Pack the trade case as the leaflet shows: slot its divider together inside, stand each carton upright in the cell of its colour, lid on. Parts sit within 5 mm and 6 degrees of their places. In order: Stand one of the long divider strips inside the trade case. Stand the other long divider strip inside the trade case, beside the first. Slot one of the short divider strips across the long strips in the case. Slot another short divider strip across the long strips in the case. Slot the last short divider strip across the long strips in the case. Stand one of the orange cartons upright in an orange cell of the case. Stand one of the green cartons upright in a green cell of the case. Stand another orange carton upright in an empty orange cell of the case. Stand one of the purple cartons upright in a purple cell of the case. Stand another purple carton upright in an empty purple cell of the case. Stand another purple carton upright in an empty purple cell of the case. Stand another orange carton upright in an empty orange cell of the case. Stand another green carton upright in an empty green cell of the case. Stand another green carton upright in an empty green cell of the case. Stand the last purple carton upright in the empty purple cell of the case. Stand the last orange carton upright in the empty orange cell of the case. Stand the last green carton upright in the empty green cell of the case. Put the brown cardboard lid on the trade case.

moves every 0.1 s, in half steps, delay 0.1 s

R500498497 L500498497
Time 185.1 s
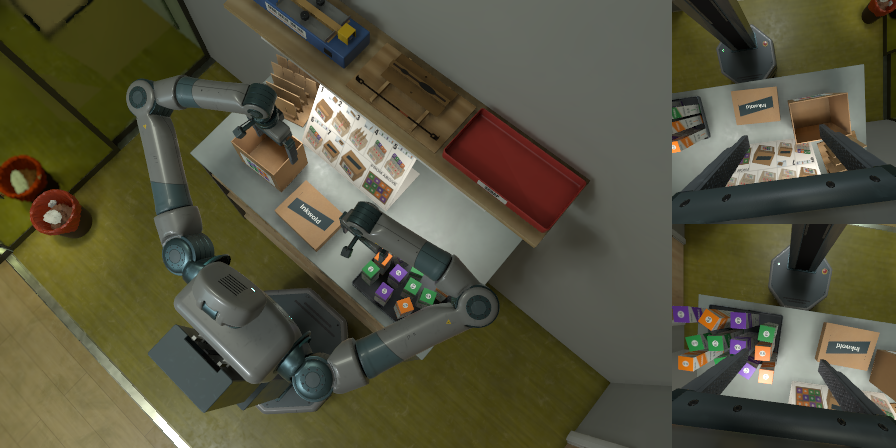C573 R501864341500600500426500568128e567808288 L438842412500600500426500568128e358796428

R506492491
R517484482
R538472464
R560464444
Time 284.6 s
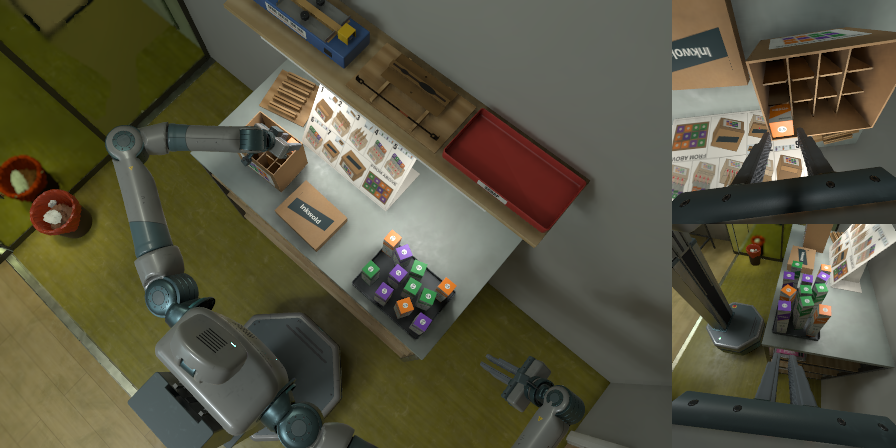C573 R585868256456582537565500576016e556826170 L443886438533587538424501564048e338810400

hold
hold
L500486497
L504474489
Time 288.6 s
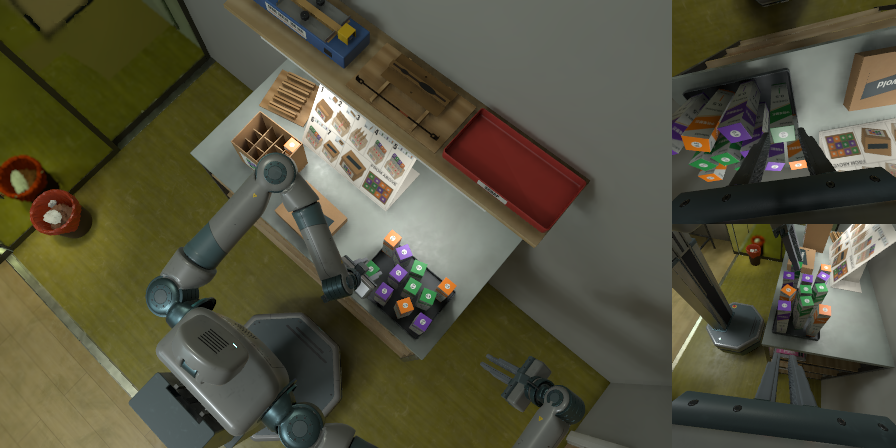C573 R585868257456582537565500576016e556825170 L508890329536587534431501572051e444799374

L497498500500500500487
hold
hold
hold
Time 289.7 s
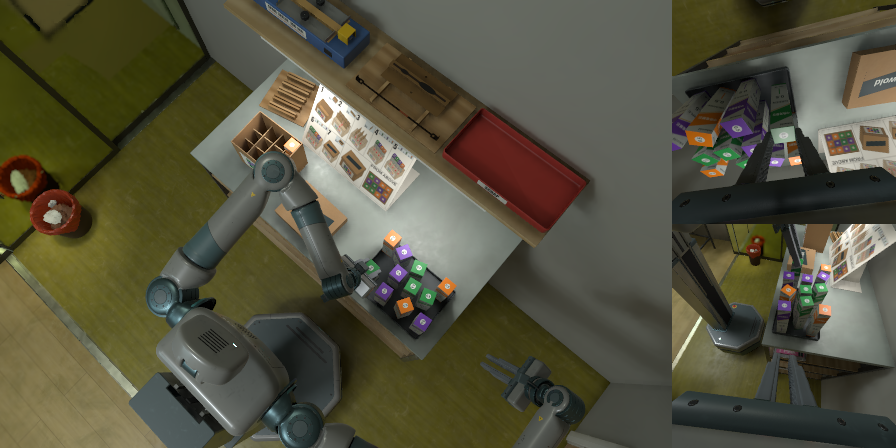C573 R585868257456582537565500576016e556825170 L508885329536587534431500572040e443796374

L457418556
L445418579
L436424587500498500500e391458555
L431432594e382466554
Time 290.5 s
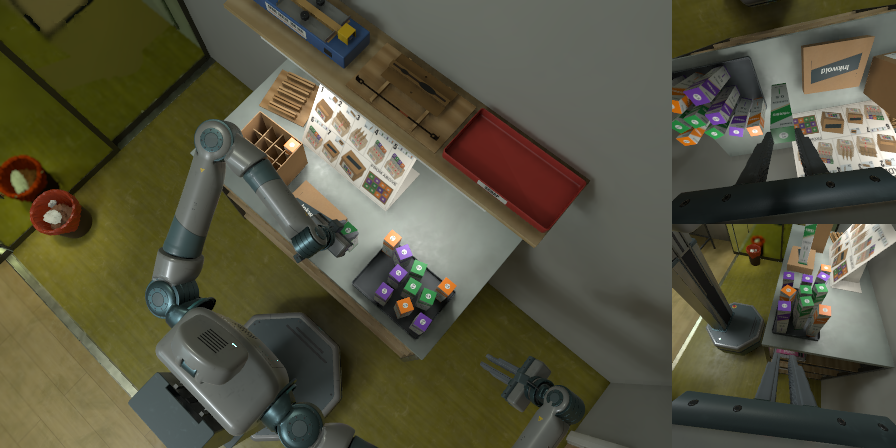C573 R585868256456582537565500576016e555825170 L489860355536587535429501571040e407782391

L424464605502496499500
L425464606
L424464605501496502500
L424462605501496502500
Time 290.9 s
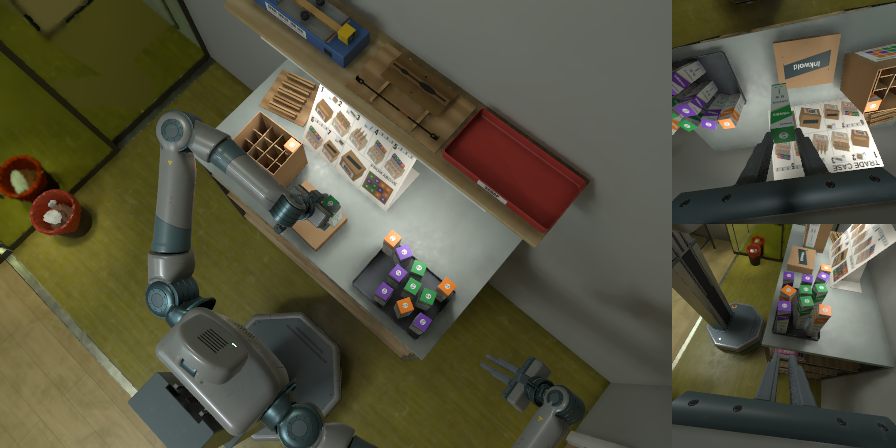C573 R585868257456582537565500576016e556826170 L476853374536587535428501570040e382783398

L426460603e385520506
L426458603500496500500e390518499
L426456603500496500500
L426458603500496500500
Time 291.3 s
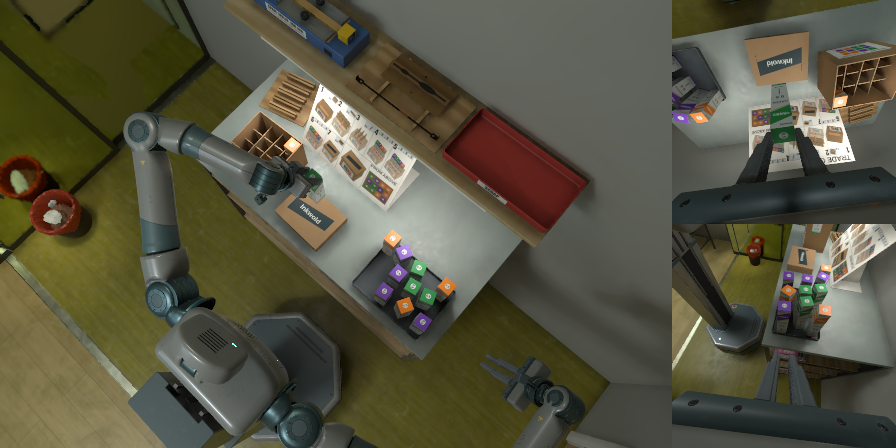C573 R585868256456582537565500576016e556826170 L463847393534587536427501568040e360787399

L424464604502496499500
L423472606e421532490
L421482607503496500500e427530488
L421488607
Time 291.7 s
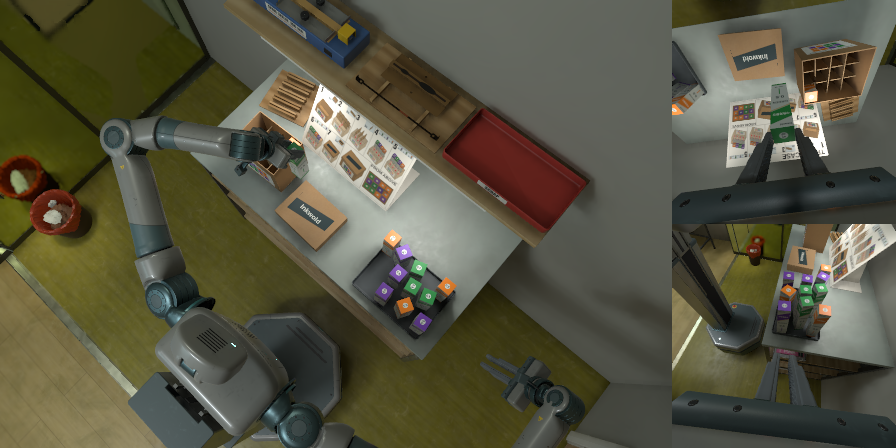C573 R585868257456582537565500576016e556826170 L450840412534587536426501567040e343793398

L421494607
L421500607500498500500
L421504607
L421506607500496500500e461526489
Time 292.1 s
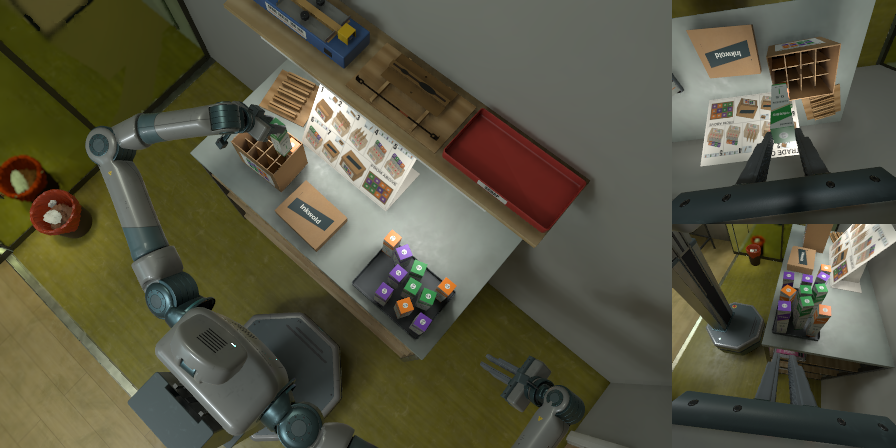C573 R585868257456582537565500576016e556826170 L436839432533587537425501566040e331800396

L421508604e467522490
L425512599e474520492
L432516591503498500500e482522496
L448518570e488516497
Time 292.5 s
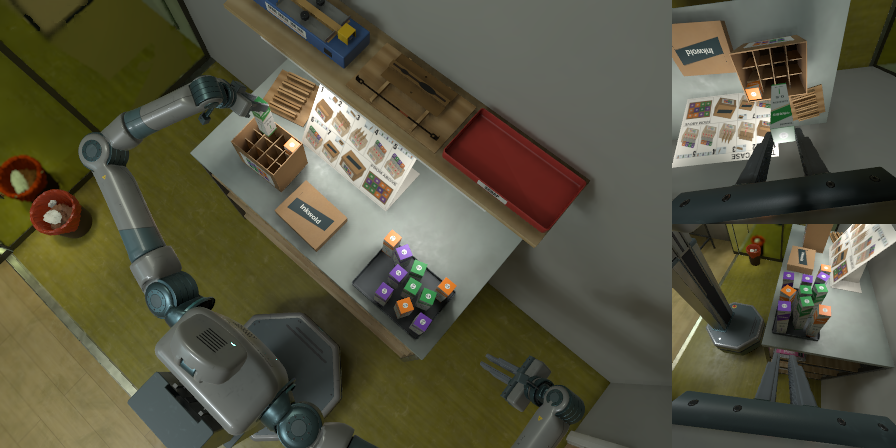C573 R585868257456582537565500576016e556825170 L422841451533587537424501565040e325805394

L464516548
L482510522
hold
L497498500
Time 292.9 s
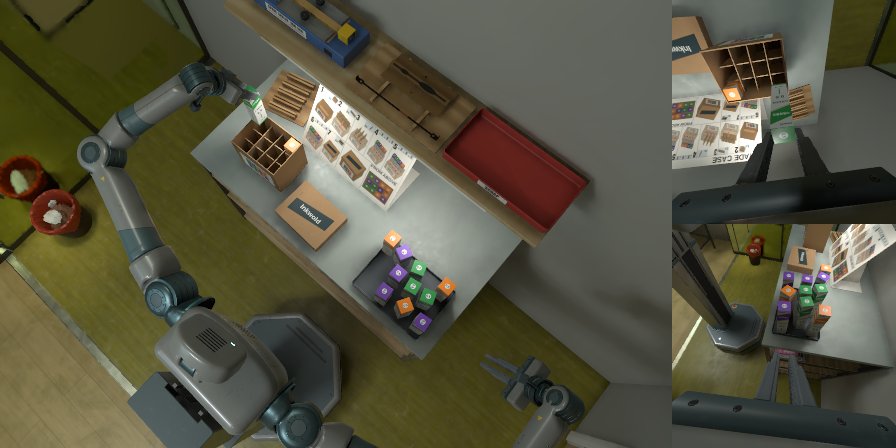C573 R585868257456582537565500576016e556825170 L415844462533587537424501565040e323807393

hold
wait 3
L499498496
hold
hold
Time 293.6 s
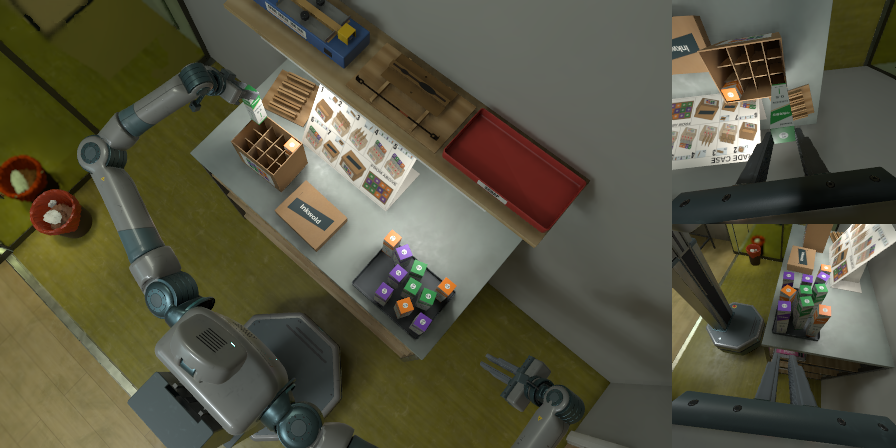C573 R585868257456582537565500576016e556825170 L415844462532587538424500565040e322807393

hold
L499508493
L499520488500500497500
L498538491502500499500
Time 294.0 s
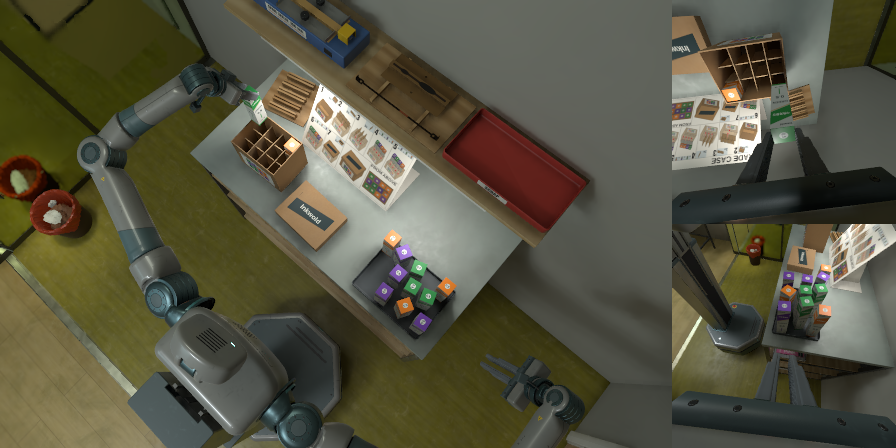C573 R585868257456582537565500576016e556825170 L415845461533587538424500565040e322808393

L496550498
L498556504503500500500
L499554506
L498548504
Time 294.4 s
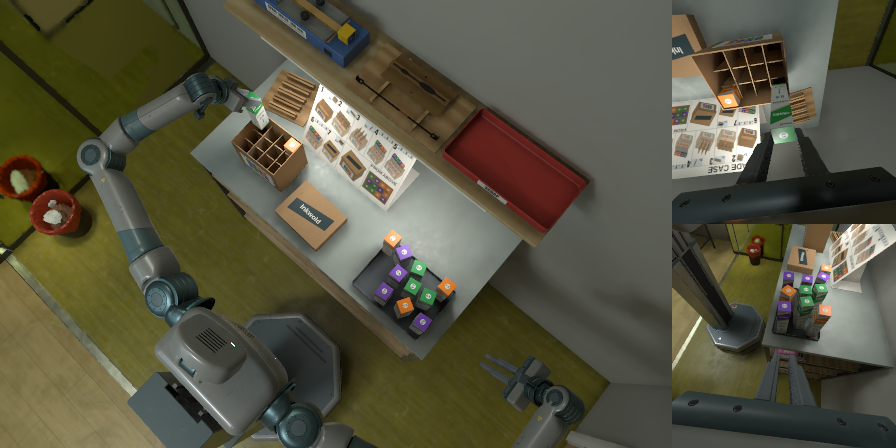C573 R585868257456582537565500576016e556825170 L415854461533586539424500565040e320811393

L497538500
L496522498
hold
L499500498
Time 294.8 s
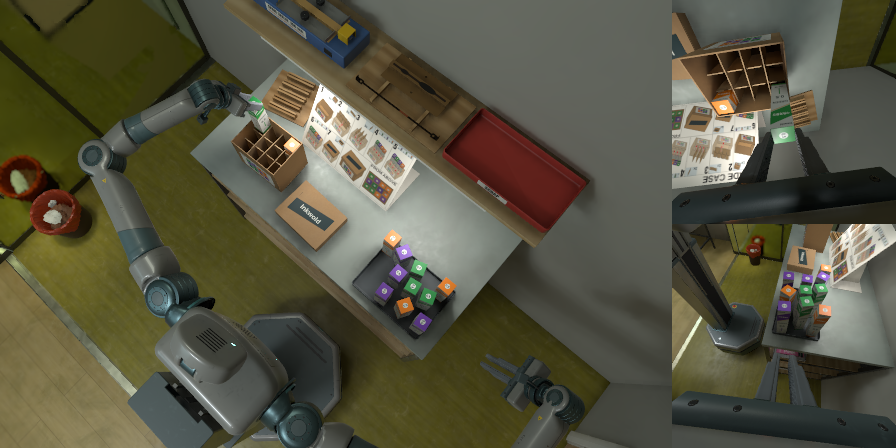C573 R585868257456582537565500576016e556825170 L415861462533586539424500565040e319814393

hold
hold
L499510498
L498526497
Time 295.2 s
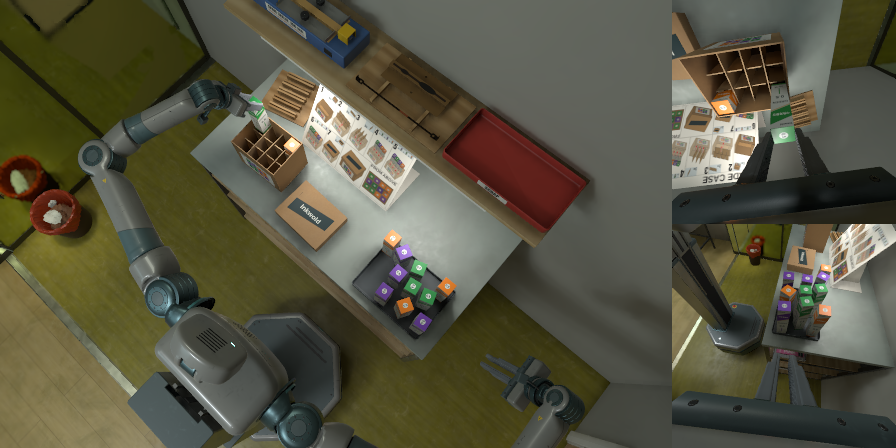C573 R585868257456582537565500576016e556825170 L415861462533586539424500565040e320814393

L496546495499500498500
L498558494497500500500e501508502
L499570496e501510502
L499574498e501510502
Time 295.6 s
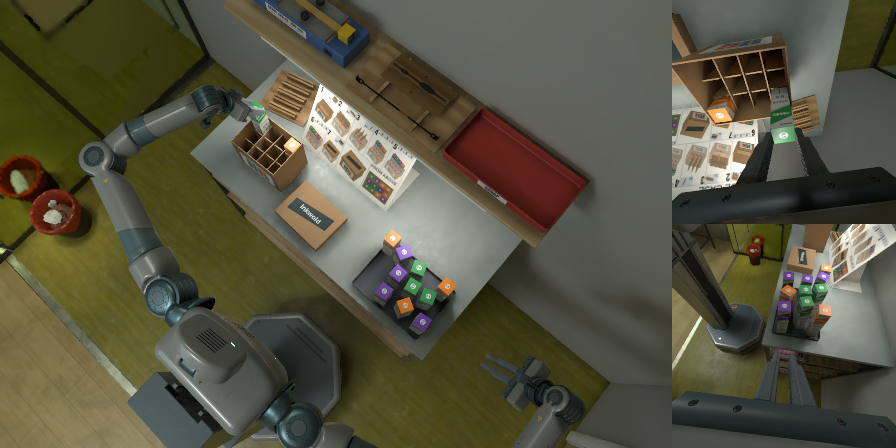C573 R585868257456582537565500576016e556825170 L415870461533586538424500565040e319816392

L498574497
L498564497
L498548497
L499532498
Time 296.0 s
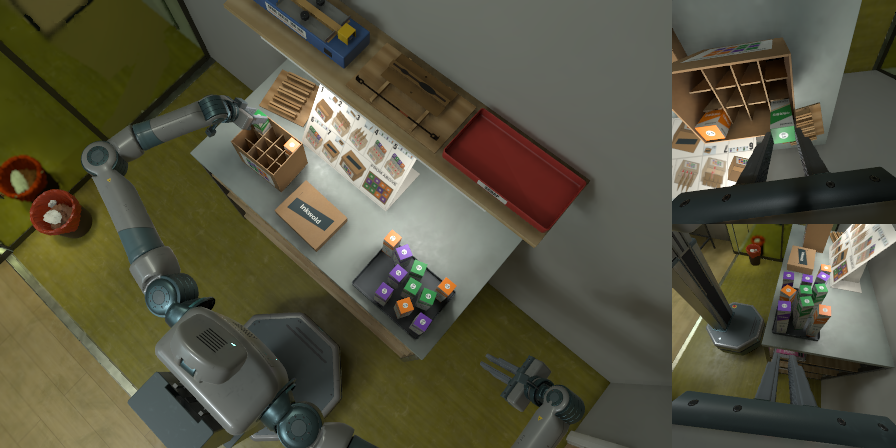C573 R585868257456582537565500576016e556826170 L415883461533586538424500565040e319818393

L499518498
L499506498500500500507
hold
hold
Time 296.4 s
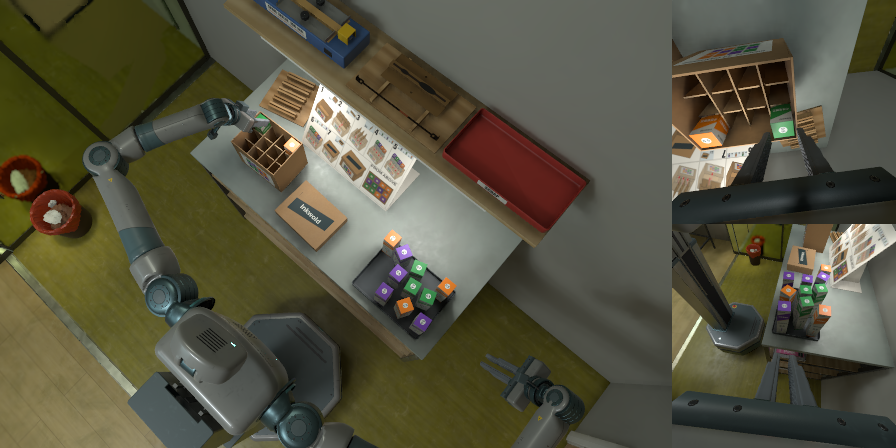C573 R585868257456582537565500576016e556826170 L415886461533586538424500565047e319819393

hold
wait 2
L502486496
L507472489502504499500
L526464472502512499500
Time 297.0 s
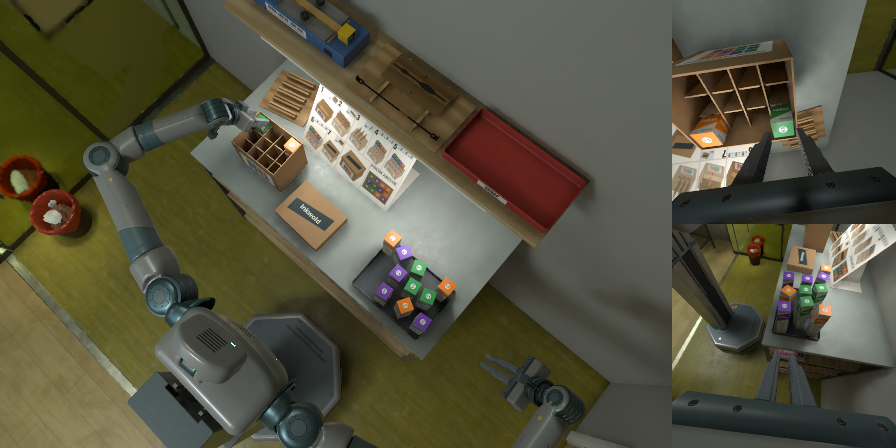C573 R585868257456582537565500576016e556826170 L415885461533587538424500565047e319819393

L549466452500520500500
L572470429500530500500
L586474415500536500500e532480515
L593476408500538500500
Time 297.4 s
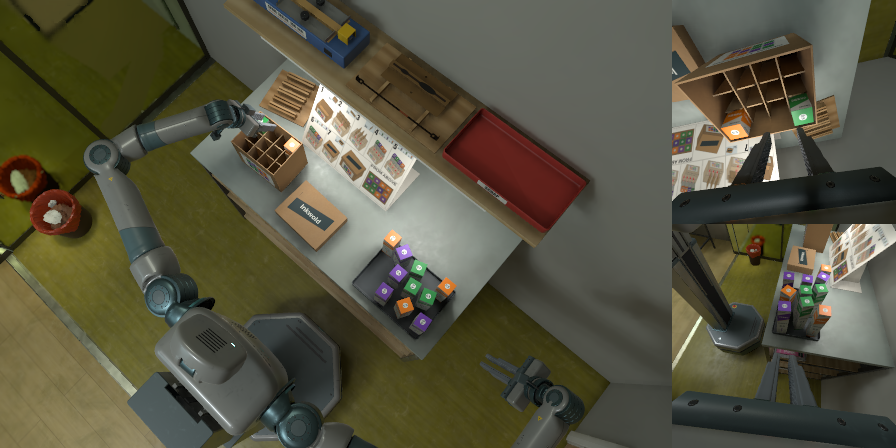C573 R585868257456582537565500576016e556826170 L425880452538586534433500575047e321818394

L596478405499540498500
L595480404497540500500
L595482404497540500503e561478523
L595484404500540500500e566474522
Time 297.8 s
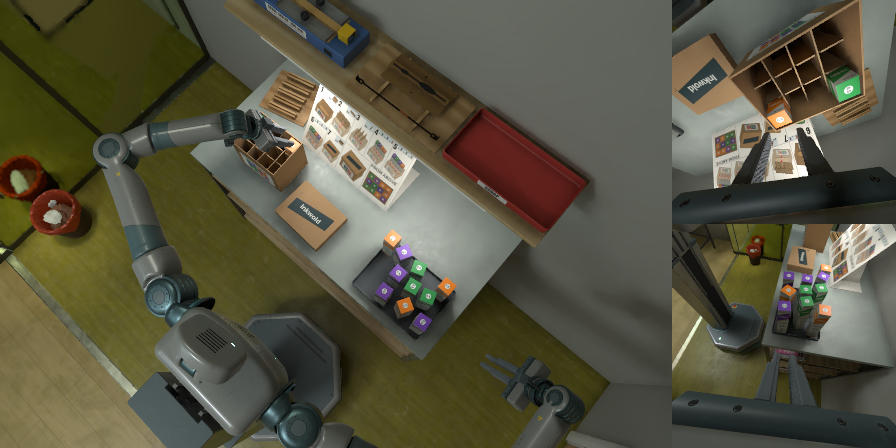C573 R585868257456582537565500576016e556825170 L442876435545586523454501589047e328814397

L594484406500540500500
L593488405500540500500
L593492405499540498503
L592498403499540498500e586486519
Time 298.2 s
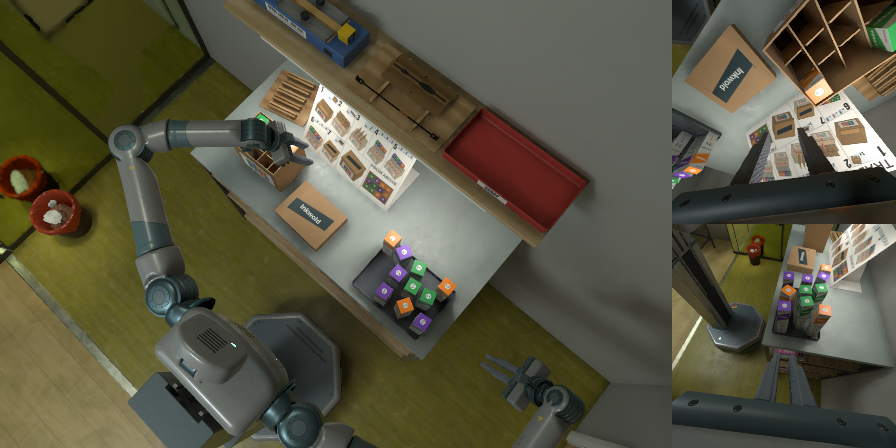C573 R585868257456582537565500576016e556826170 L460874418549587511477500597053e341810401

L592502403499540498500e592486517
L592504403500540500500e598490515
L592508406500538500500e601498513
L592508406499538498500e607498508
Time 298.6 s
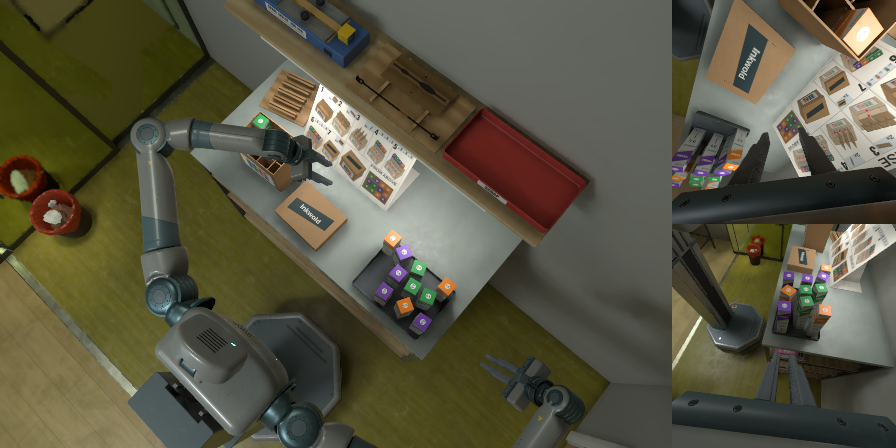C573 R585868257456582537565500576016e556825170 L477875400550587499502500600053e357808404

L592508406500540497500
L590510404500540497500
L588510404500540500500
L589510406500538500500e618512489
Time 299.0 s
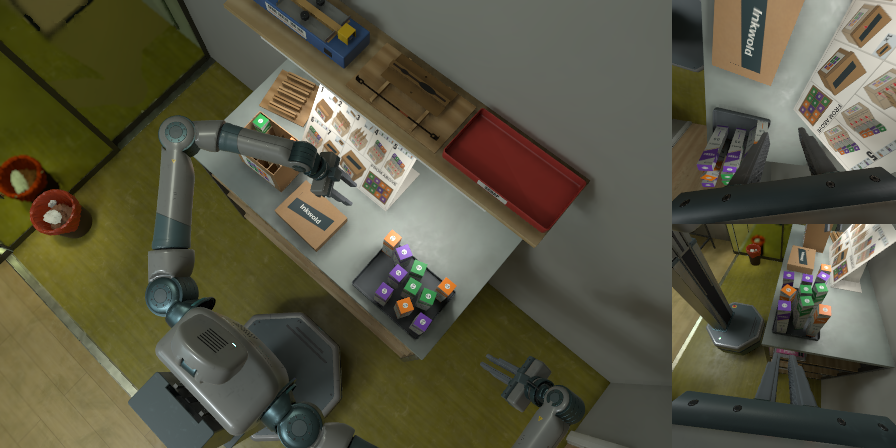C573 R585868256456582537565500576016e556826170 L495877383548587486527500596053e376808405

L589510406500538500500e619514484
L589512406499538498500e620520478
L587514407499538498500e616526473
L581516412500536497500e612530468
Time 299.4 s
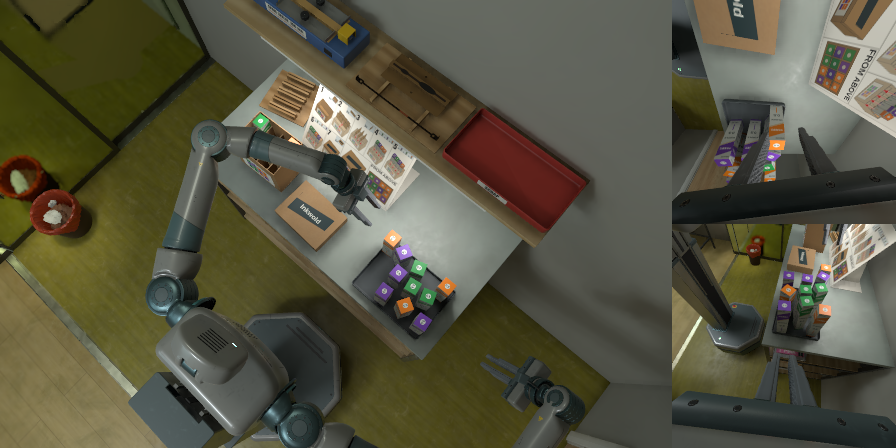C573 R585868256456582537565500576016e555825170 L512879366543587475550501587053e397810403

L574516420500534497500e603530466
L556516439500526497500
L538514458500516500500
L517510479500508500500
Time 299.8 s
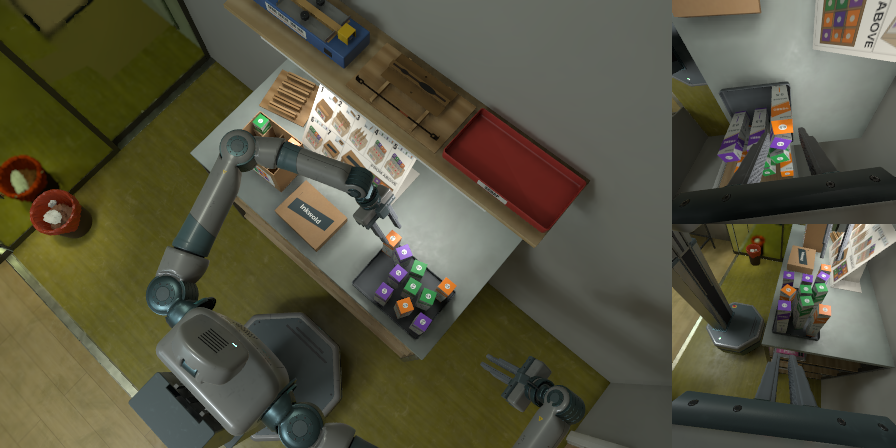C573 R585868256456582537565500576016e555825170 L525882353537587467566500575053e416814397

hold
L497498500
hold
hold
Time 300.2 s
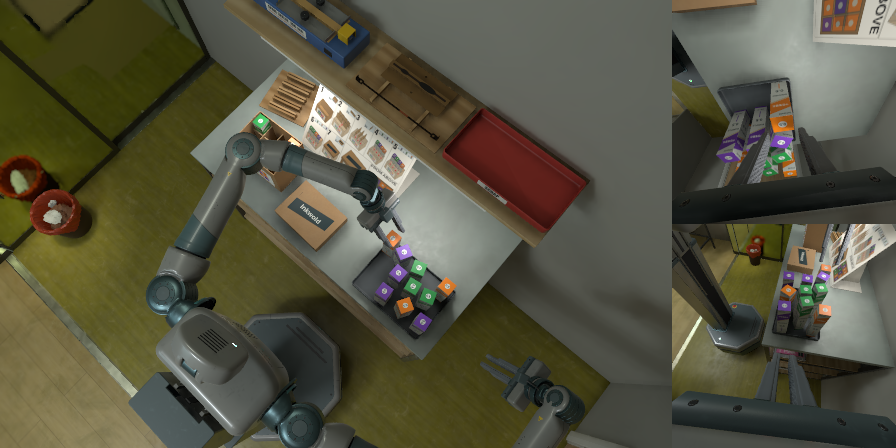C573 R585868257456582537565500576016e555825170 L526883351536587466567501574053e419816396

hold
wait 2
L495498504
hold
L496498501
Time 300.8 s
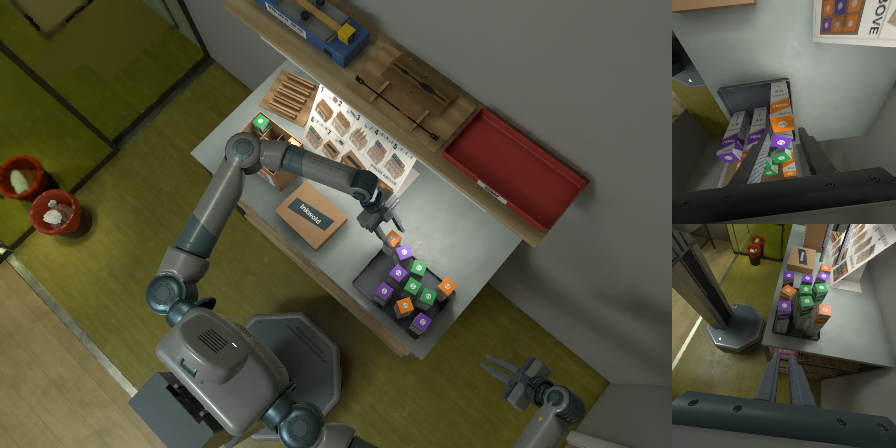C573 R585868256456582537565500576016e555825170 L526883351537587466567500574053e419816396

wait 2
L498506497
L498516497
L498524497500498497500
L496524498
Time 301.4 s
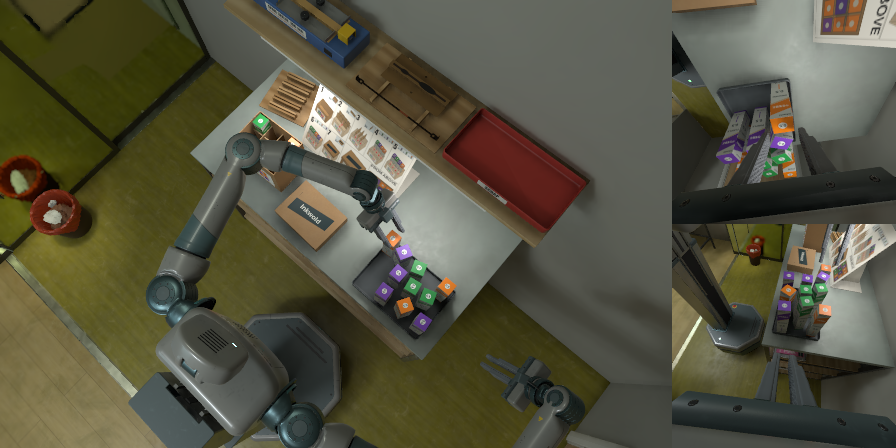C573 R585868256456582537565500576016e555825170 L526885351537587466567500574053e419817396

L497522500
L497518500
L497512500
hold
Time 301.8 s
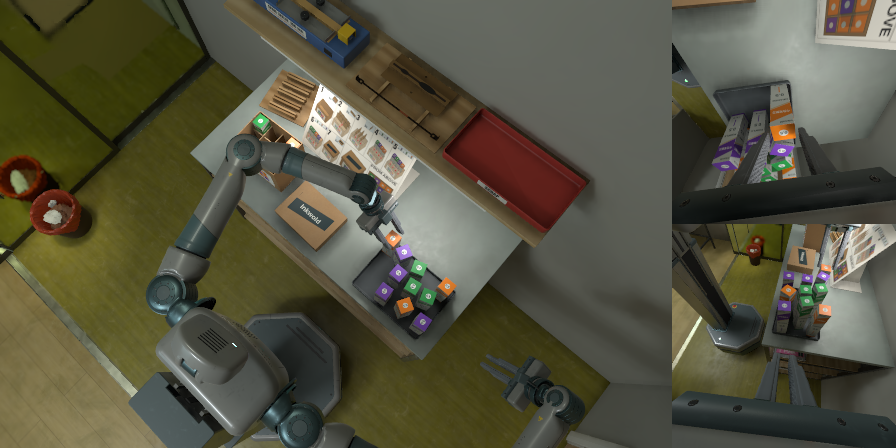C573 R585868257456582537565500576016e555825170 L526889351538586467567500575053e419820396

hold
L497498500500500500485
hold
hold
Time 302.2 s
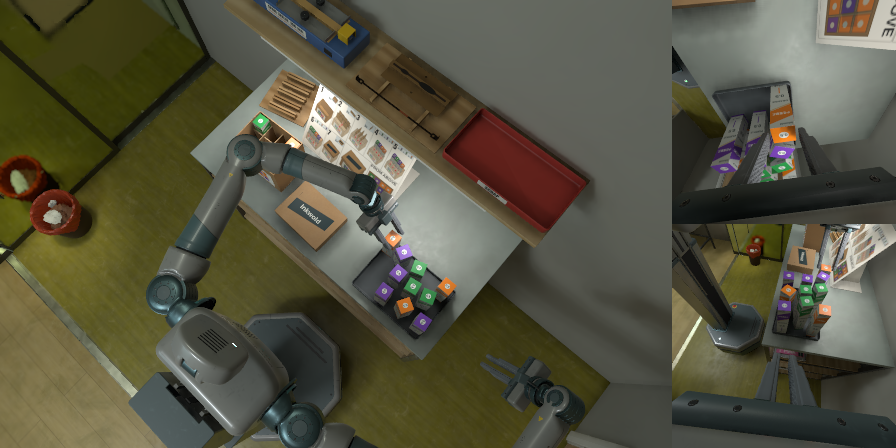C573 R585868256456582537565500576016e555825170 L526890351538586467567500575049e419820396

hold
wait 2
L496486498
L496470501e505480496
L491452505500498500500
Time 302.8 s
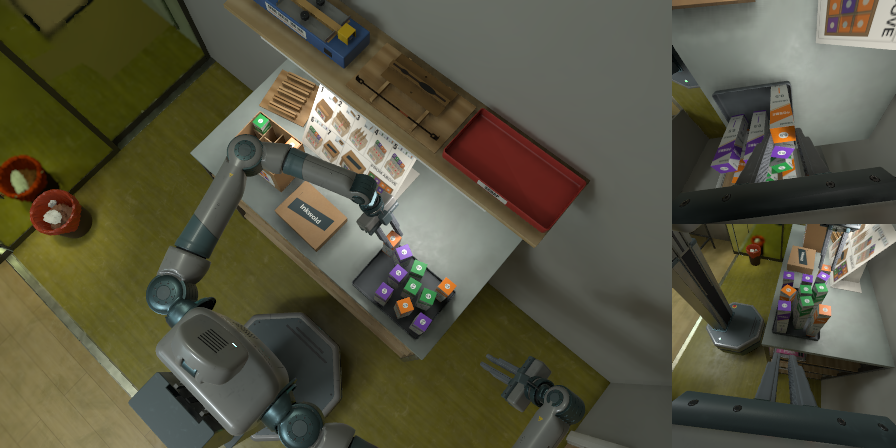C573 R585868256456582537565500576016e555825170 L526890351538586467567500575041e419820396

L481440515500494500500
L461434535500486500500
L443430557500480500500
L426432575500472500500e410456527
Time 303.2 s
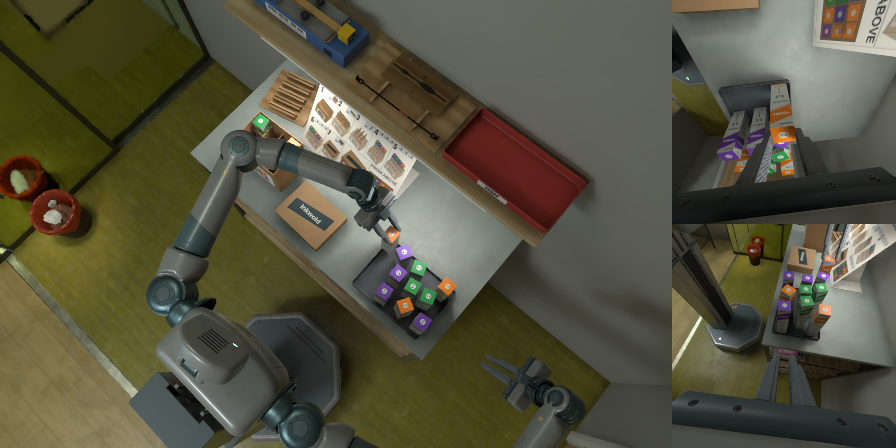C573 R585868256456582537565500576016e555826170 L524880353539586468564500577041e415813397

L418434584500468500500e400452524
L413438587500466500500e395456521
L413440587500466500500e398464516
L412440589500462500500e397470511
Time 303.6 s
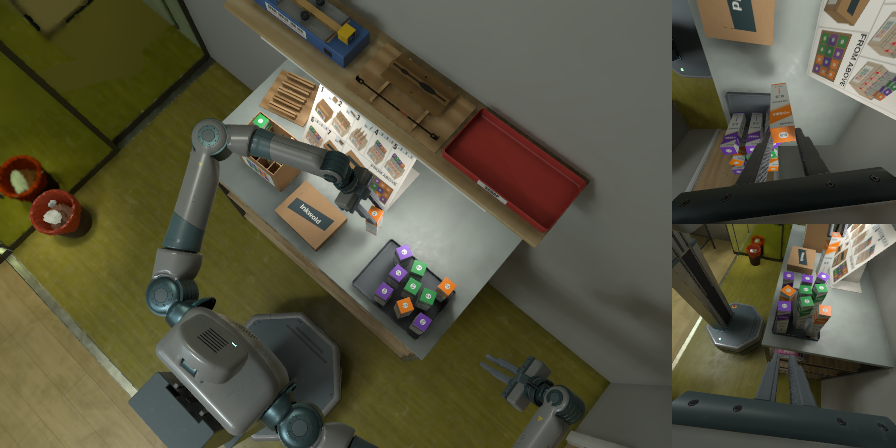C573 R585868257456582537565500576016e555826170 L510869368544586476548499588041e397805402

L412444589500460500500e398472506
L409446591498458501500e400474502
L410446593500456500500e404476496
L412442592500454500500e408476493
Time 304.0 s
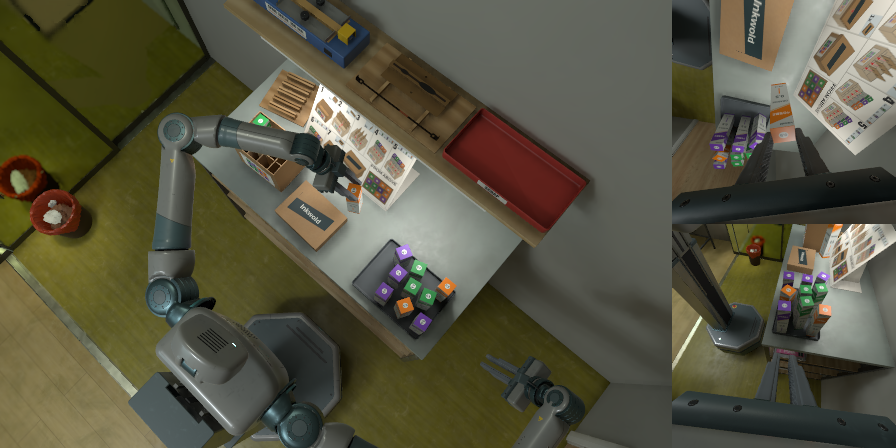C573 R585868256456582537565500576016e555826170 L495858384549586488525500597041e377799404

L410440590501452502500e416478489
L410438590501454502500e423478486
L410440590500454500500e428484485
L407448592500452500500e429488484
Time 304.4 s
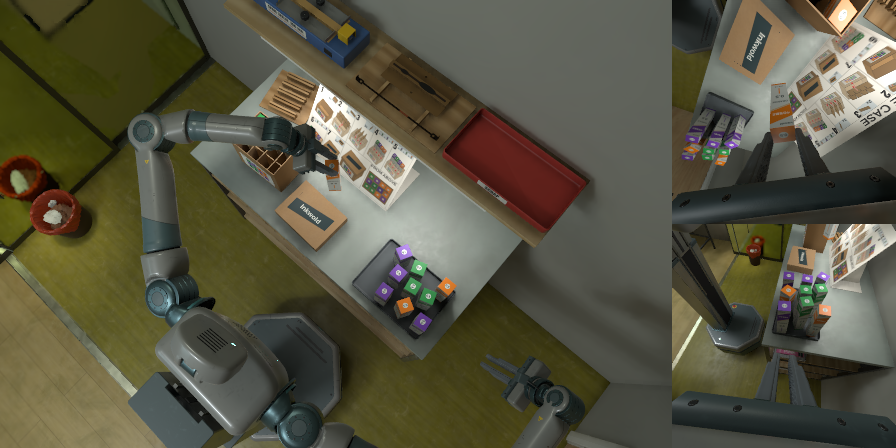C573 R585868256456582537565500576016e556825170 L479848401550586503496500600041e359795402

L404460595500450500500e432496484
L401474597500448500500e438500485
L399486599500448500500
L396496598501448502500
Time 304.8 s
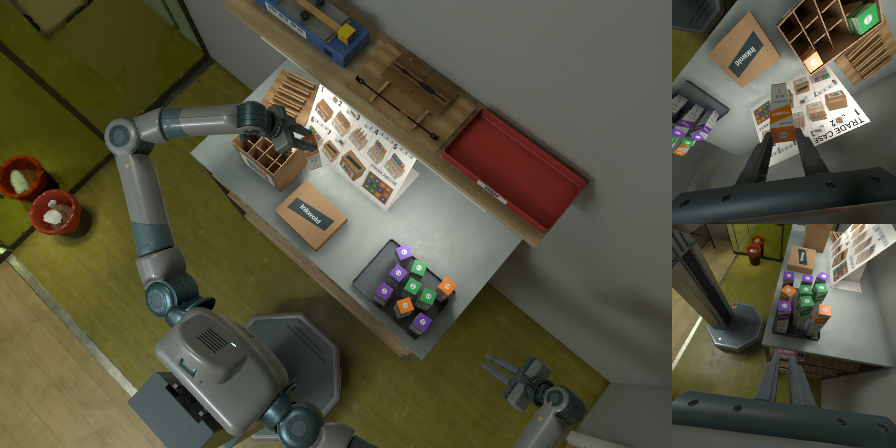C573 R585868256456582537565500576016e556826170 L462840418547586518465500594041e346794399

L396504598501448502500
L403510593500450500500e460516491
L409516586500454500500e465516491
L431520564500464500500e478512494
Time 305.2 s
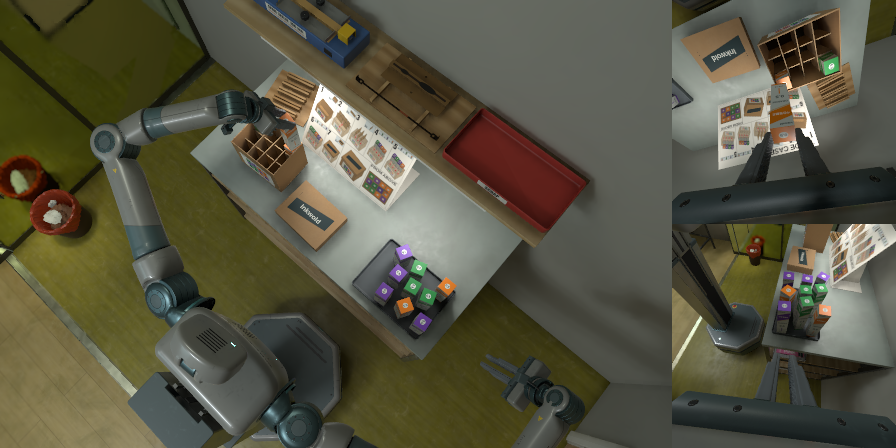C573 R585868257456582537565500576016e556826170 L444841436539586532437500578041e335798397

L452518542501476502500
L476512521501488502500
hold
L496500501500498500500
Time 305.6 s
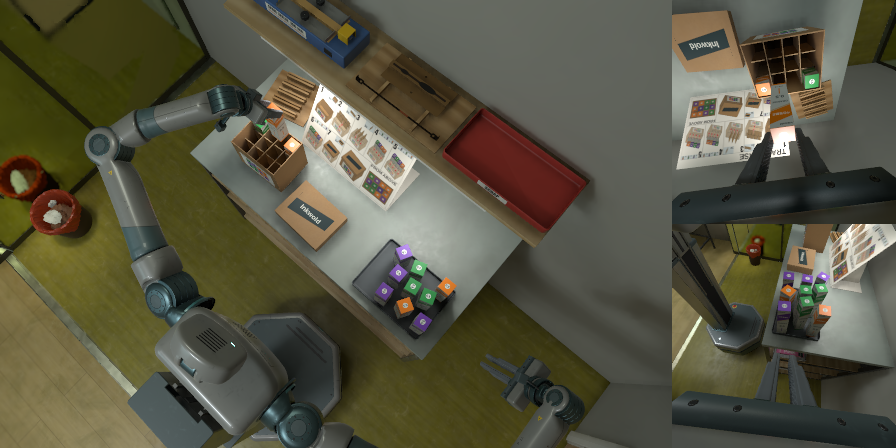C573 R585868257456582537565500576016e556826170 L434844446533587538425500566041e331800396

hold
hold
L498508497
L496520495499500498500
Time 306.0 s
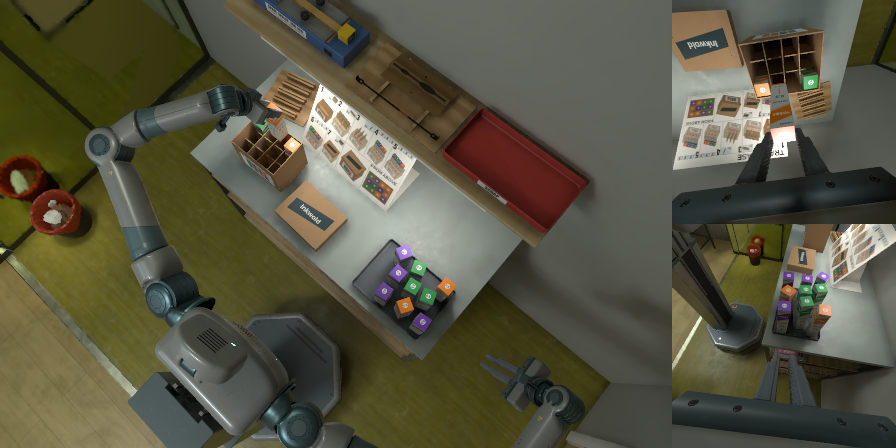C573 R585868257456582537565500576016e556826170 L434844446532587538424500565041e331800396

L494536499496500495500
L494544505495500491500
L492548509493502488500
L493544511493502488500
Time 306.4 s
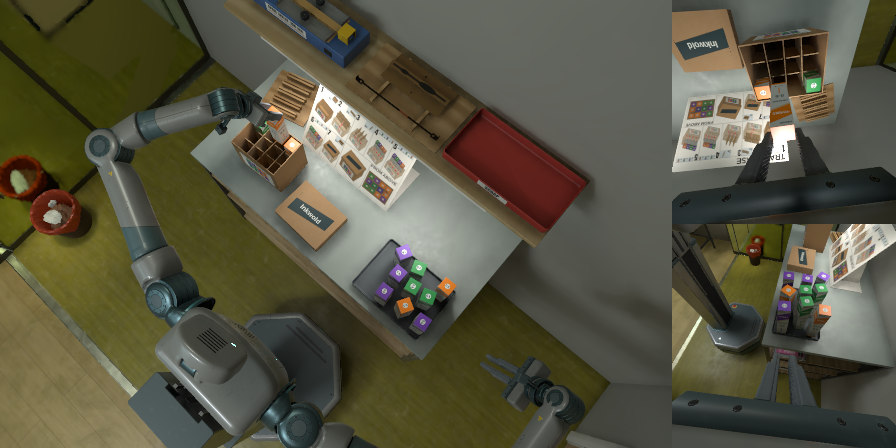C573 R585868257456582537565500576016e556826170 L433850446534586537424503565041e330803396

L495538506493500491500
L497530502
L494520502
L492512503
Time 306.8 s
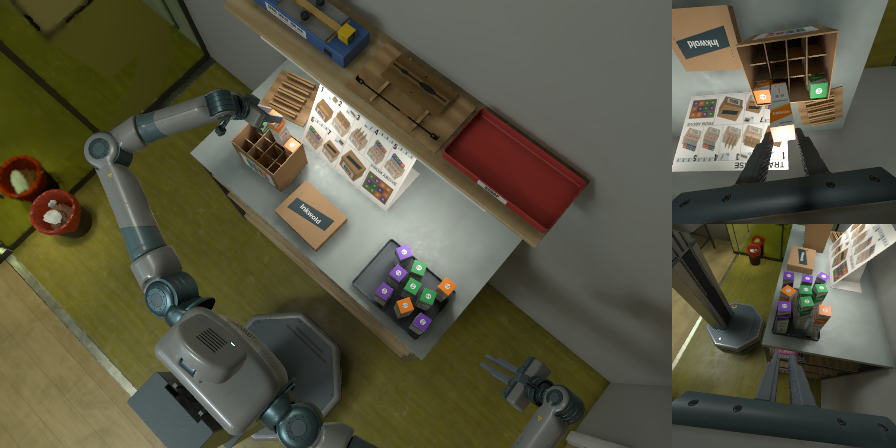C573 R585868257456582537565500576016e556826170 L433858448539586533424510565041e327808395

L489510506
L489510506
L491510505
L496508501
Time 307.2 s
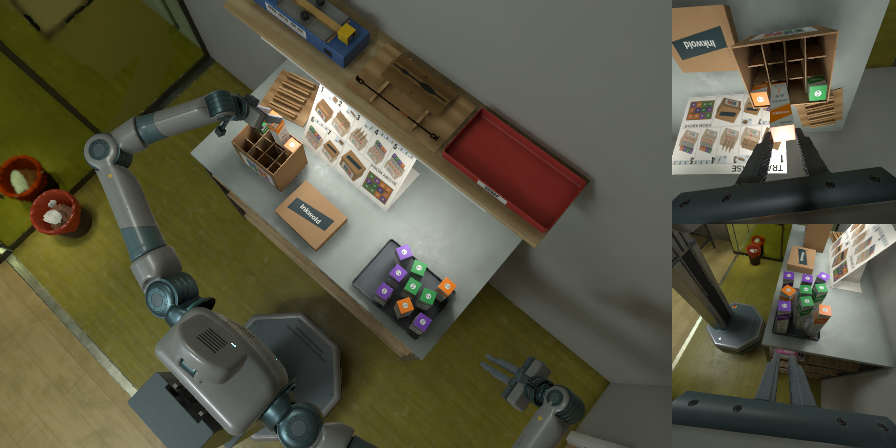C573 R585868257456582537565500576016e556826170 L432860449540586533424510565041e326809395

L497506500
hold
hold
hold
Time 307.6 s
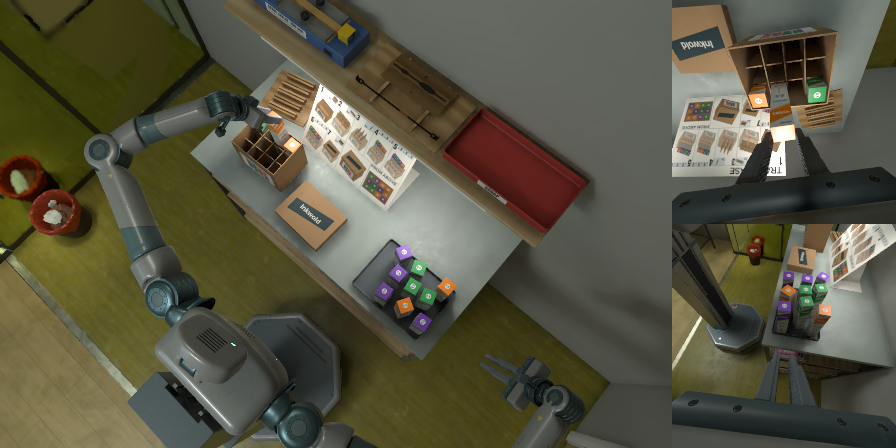C573 R585868257456582537565500576016e556826170 L431862449539586533424510565041e325810395

hold
hold
L498496497
hold
hold
L499498498
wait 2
L502510493502500503500
L507524489505500506500e515494506
L512542483507500509500e523494510
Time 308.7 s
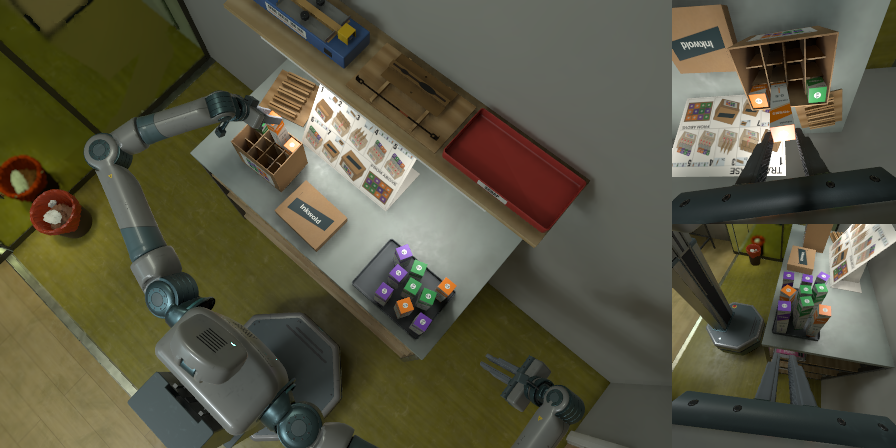C573 R585868257456582537565500576016e556826170 L431862449539586533424509565041e326810395

L515554481509500511500e527496512
L512568483507500509500
L507576489
L499574496
